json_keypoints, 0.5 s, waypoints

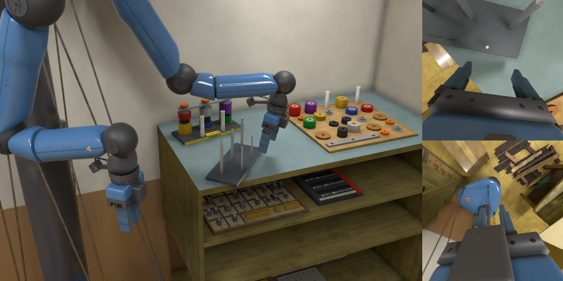R 240 -239 122, 0 0 -100, -15 -99 0, 30. L 515 327 75, -19 4 -98, 22 98 0, 88. Base. Camera 623 -1094 808, -19 87 -46, 98 20 -1
{"right": {"points": [239.6, -239.4, 241.6, 243.4, -214.5, 121.7, 235.9, -264.1, 121.6]}, "left": {"points": [537.6, 321.7, 193.1, 526.9, 379.4, 75.2, 503.2, 273.6, 75.5]}, "base": [0.0, 0.0, 0.000]}

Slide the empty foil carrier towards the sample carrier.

{"right": {"points": [239.4, -239.6, 241.6, 243.2, -214.6, 121.7, 235.7, -264.2, 121.6]}, "left": {"points": [531.1, 323.1, 154.2, 521.1, 381.3, 36.5, 497.4, 275.5, 36.2]}, "base": [0.0, 0.1, 0.000]}
